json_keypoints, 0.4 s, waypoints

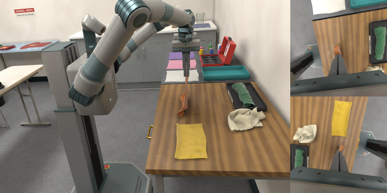R 530 -24 1079, 0 -1 -100, -100 0 0, 2. L 530 236 1063, 0 0 -100, 100 0 0, 2. Base. Camera 519 -1170 1497, -16 89 -42, 99 14 -9
{"right": {"points": [530.8, -22.9, 1198.7, 541.4, -23.6, 1078.7, 519.4, -23.6, 1078.8]}, "left": {"points": [530.9, 236.4, 1182.8, 541.4, 235.9, 1062.8, 519.5, 235.9, 1062.9]}, "base": [0.0, 0.0, 0.000]}

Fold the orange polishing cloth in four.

{"right": {"points": [574.6, -23.6, 1164.3, 584.5, -24.2, 1044.3, 564.4, -24.2, 1044.3]}, "left": {"points": [574.1, 235.3, 1147.5, 585.4, 235.5, 1027.5, 562.7, 235.4, 1027.5]}, "base": [0.0, -0.1, 0.000]}
